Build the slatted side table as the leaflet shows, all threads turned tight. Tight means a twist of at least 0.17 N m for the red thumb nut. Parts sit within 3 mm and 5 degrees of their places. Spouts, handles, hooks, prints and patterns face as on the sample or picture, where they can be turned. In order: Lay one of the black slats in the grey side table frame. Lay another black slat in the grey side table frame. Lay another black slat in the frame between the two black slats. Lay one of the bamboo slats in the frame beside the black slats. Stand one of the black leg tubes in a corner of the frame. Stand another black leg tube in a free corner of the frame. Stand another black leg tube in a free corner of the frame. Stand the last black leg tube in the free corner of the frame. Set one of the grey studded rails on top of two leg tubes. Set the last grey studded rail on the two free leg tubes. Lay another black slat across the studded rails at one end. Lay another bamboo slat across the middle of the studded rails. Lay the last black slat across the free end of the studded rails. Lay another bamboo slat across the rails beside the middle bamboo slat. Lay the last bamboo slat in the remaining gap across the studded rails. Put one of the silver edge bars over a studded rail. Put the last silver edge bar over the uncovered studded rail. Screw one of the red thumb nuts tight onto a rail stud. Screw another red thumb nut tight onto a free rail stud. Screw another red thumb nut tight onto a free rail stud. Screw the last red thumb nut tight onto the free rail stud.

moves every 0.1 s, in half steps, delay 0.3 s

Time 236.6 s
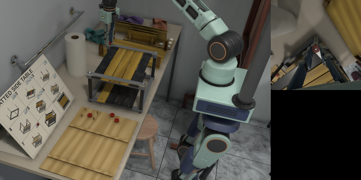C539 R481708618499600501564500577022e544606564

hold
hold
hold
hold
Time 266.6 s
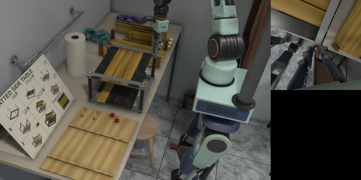C539 R545707600500600501474499597022e585572556

R499502498497604499500
R499502498497602499500
R501502497498602501500
R501502497500602500500
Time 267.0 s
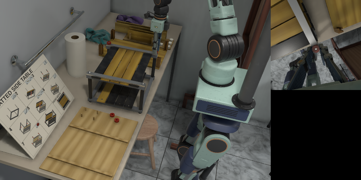C539 R545707600500600501551499586022e579571552

R501502497500604500500
R499502498498604501500
R499502498498604501500
R499502498500604500500
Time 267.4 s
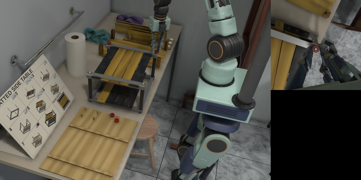C539 R545707600500600501597500525022e573571549

R499502498500602500500
R499502498500604500500
R499502498500604500500
R499502498497602499500
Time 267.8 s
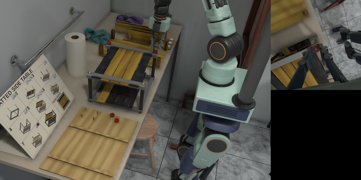C539 R545707600500600501586501449022e567571546

R499502498497602499500
R499504498499604498500e475508486
R499504498499604498500
R499504498498602501500
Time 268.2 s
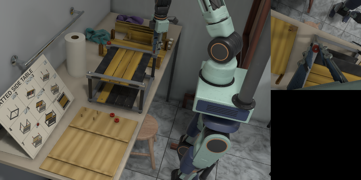C539 R545707600499600501524501403022e561572542

R499504498498594501500
R499504498498558501500
R499504498499520498500
hold
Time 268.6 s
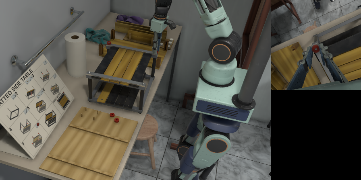C539 R545707600500600501448501414022e555574538

hold
R499502498500486500510
R499502498500466500509
R500502500500436500500
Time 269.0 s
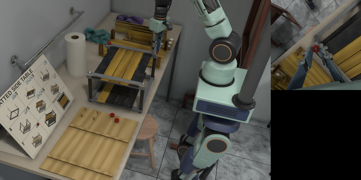C539 R545707600500600501434501425022e552575537

R500502500500410500500
R503500501500396500500
R500498500500394500500
R500498500500394500500
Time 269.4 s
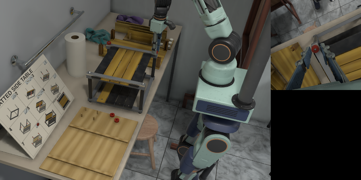C539 R545708600500600501464501407032e555575538

R500500500500394500500
R500500500500394500500
R500500500501396502500
R500500500498396501500
